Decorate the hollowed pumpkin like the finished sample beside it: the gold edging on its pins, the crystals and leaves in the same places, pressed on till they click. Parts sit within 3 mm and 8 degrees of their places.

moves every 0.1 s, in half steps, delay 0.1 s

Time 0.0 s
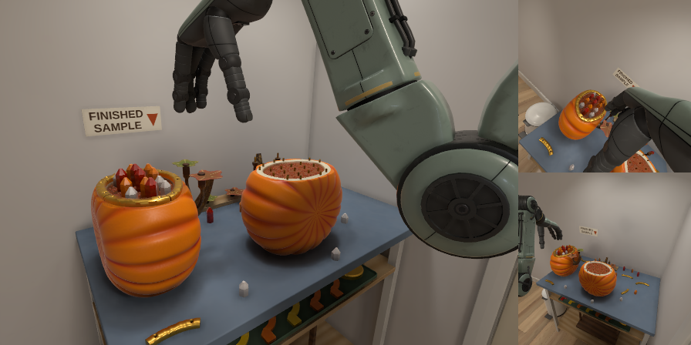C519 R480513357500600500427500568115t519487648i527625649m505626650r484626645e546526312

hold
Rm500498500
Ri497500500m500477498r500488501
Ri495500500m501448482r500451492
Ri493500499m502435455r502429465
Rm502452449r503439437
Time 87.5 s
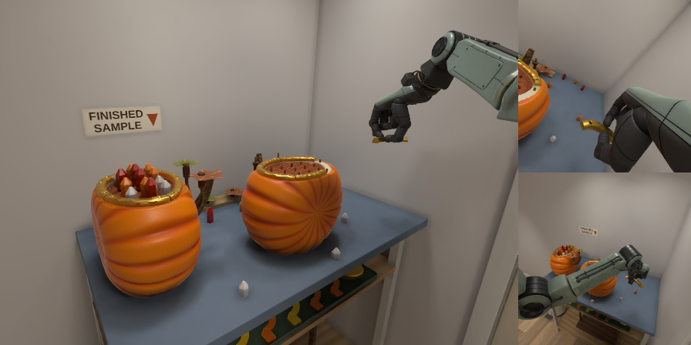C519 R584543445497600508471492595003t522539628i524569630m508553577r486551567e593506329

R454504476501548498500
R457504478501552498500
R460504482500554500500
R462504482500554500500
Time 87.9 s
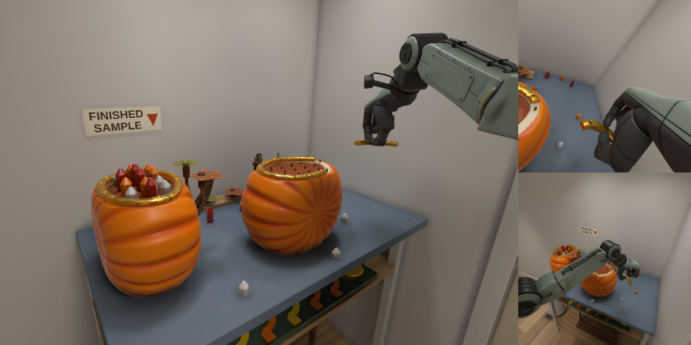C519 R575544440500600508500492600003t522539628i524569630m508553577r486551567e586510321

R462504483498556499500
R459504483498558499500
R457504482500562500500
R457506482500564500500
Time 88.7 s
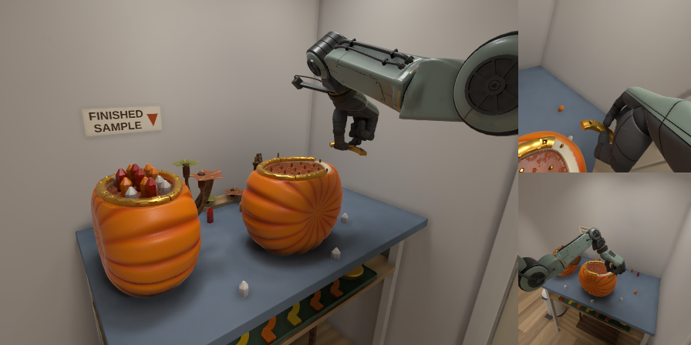C519 R556546432507600506583491556003t522539628i524569630m508553577r486551567e566502330

R460508486497552501500
R463510485497544501500
R468512488497536501500
R473514491500528500500
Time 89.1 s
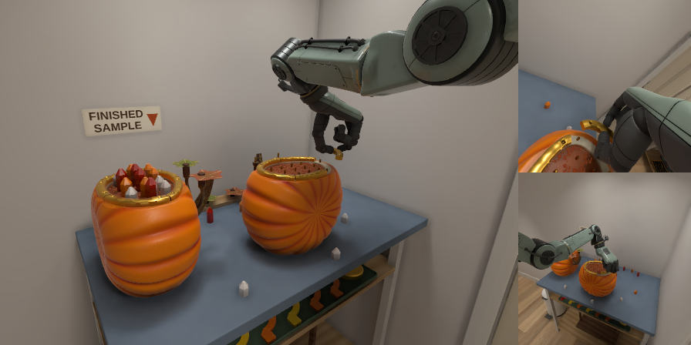C519 R547549428508600502598492519003t522539628i524569630m508553577r486551567e555490341

R483518494500518500500
R491518495499510502500
R498510499
hold
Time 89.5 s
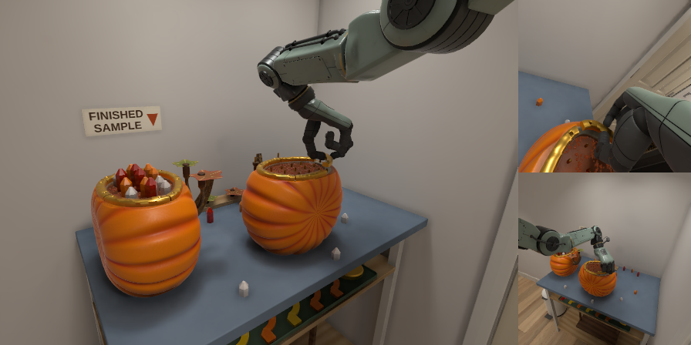C519 R543552426508600501600492504003t522539628i524569630m508553577r486551567e550481347

hold
hold
hold
R500504500498498499500
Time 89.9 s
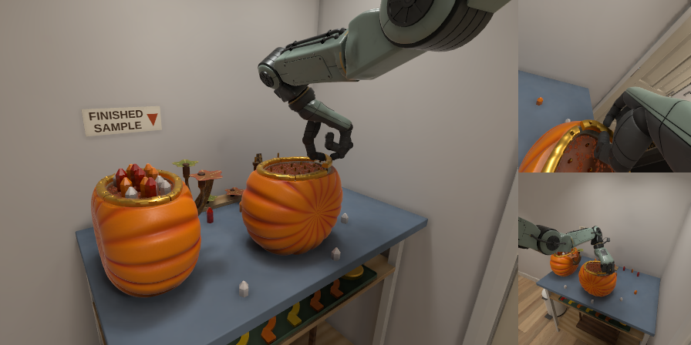C519 R543553427508600501600492504003t522539628i524569630m508553577r486551567e550481348

R500506500t502508497i501494498m500501499r500501500
R500506500
R500508500
R500510500
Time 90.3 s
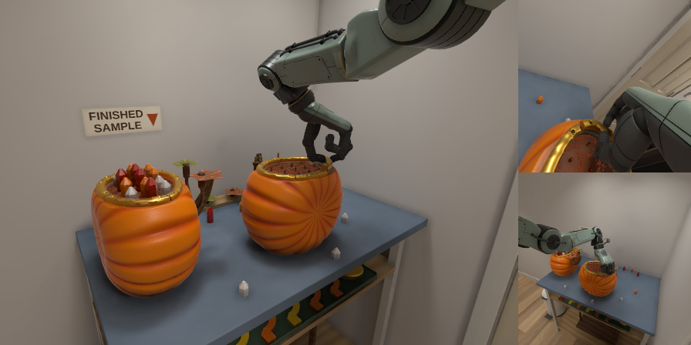C519 R543554426508600500600492505003t523539628i524570631m508554576r486551567e550480348

R500510500
R500508500
R500506500
R500504500
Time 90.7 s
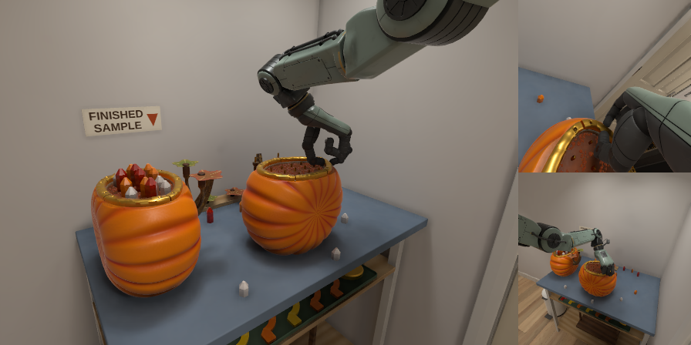C519 R543556427508600500600492505003t523539628i524569631m508554576r486552567e549479349

R500502500
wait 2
Rt500504498i500497498
Rt501500500i500499500
Rt500499500i500501500
Rt500499500
Rt500499500i500501500
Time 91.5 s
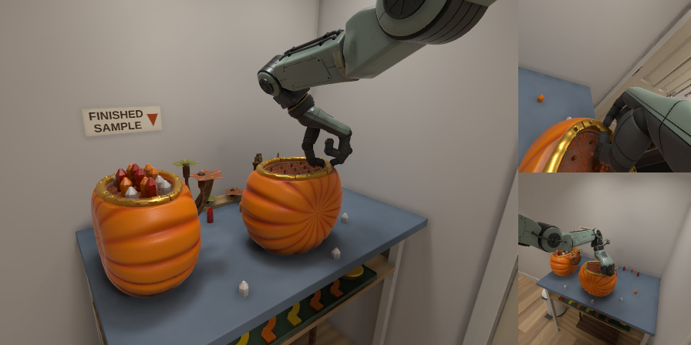C519 R543557427508600500600492505006t523538628i524571631m508554576r486552567e549478349

Rt500499500i500502500
Rt500495500i499505500
Rt500495501
Rt500498500i499504500m500499503r500499503
Rt500501500m500499507r500498507
R500486500t500503500i500501499r500497508
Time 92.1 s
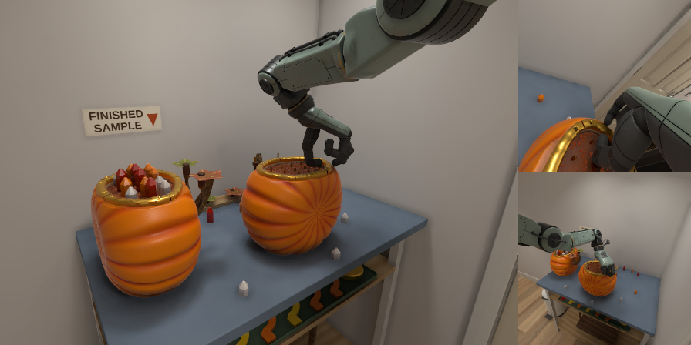C519 R543557427508600500600492505013t523533629i523576631m508554576r486551568e549478349

R500460500m500500507r500498508
R500448500m500500507r500499505
R501456498m500499506r500500504
R501474498
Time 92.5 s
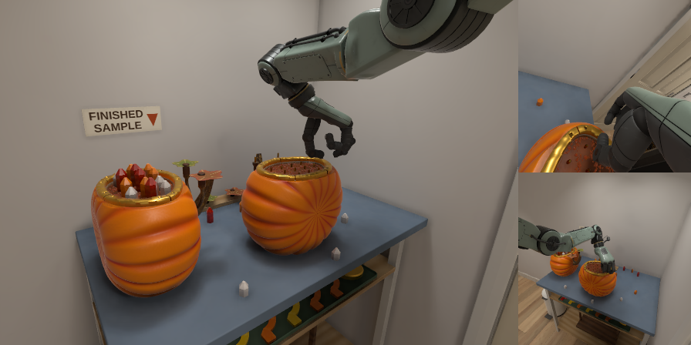C519 R543550427508600500600492505010t523536629i523577630m508553585r486548578e551481347

R500490500m500500502
hold
hold
hold
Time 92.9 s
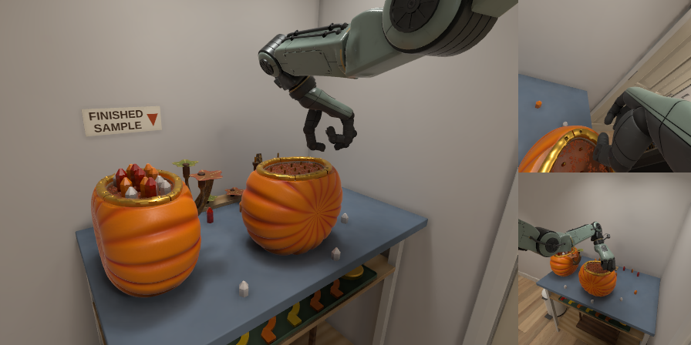C519 R543546426508600500600492505009t523536629i523577630m508553589r486548580e551482347

hold
Rt500499501i500501502
Rt500492510i498511512
Rt500476519i496529520
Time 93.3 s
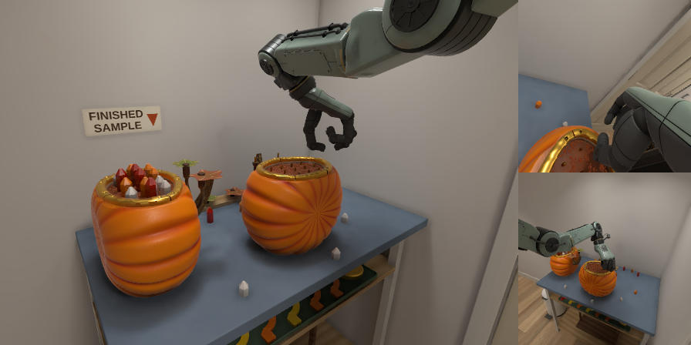C519 R543546426508600500600492505010t523536629i523578632m508553589r486548580e551482347

Rt500460518i497541515
Rt498461509i499534505
Rt497474500i500516499
Rt497489498i500507498
